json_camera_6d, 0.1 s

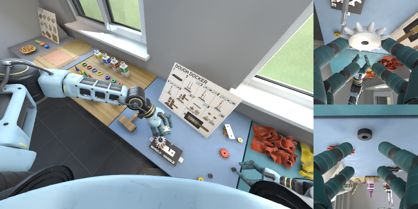R 435 337 557, -55 11 83, -57 68 -47, 31, tips 18 -24 131, 19 24 131, -19 24 131, -19 -24 131. L 46 114 515, 54 62 57, 34 -78 53, 39, tips 18 27 131, 19 -29 131, -19 -16 129, -19 16 129. Base. Camera 704, 0 -56 -83
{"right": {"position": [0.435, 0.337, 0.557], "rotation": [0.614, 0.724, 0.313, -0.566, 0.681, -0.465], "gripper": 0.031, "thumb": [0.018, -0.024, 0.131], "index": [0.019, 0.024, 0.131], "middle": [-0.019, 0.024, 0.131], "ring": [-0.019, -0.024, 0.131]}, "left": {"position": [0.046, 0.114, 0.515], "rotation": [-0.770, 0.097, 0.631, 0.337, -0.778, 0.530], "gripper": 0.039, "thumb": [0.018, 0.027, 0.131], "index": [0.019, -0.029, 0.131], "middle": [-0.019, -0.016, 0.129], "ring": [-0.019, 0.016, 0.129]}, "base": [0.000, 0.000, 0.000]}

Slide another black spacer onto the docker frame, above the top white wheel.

{"right": {"position": [0.435, 0.337, 0.557], "rotation": [0.614, 0.725, 0.313, -0.566, 0.681, -0.465], "gripper": 0.031, "thumb": [0.018, -0.024, 0.131], "index": [0.019, 0.024, 0.131], "middle": [-0.019, 0.024, 0.131], "ring": [-0.019, -0.024, 0.131]}, "left": {"position": [0.045, 0.116, 0.515], "rotation": [-0.769, 0.097, 0.631, 0.337, -0.778, 0.530], "gripper": 0.024, "thumb": [0.018, 0.020, 0.129], "index": [0.019, -0.017, 0.129], "middle": [-0.019, -0.017, 0.129], "ring": [-0.019, 0.017, 0.129]}, "base": [0.000, 0.000, 0.000]}
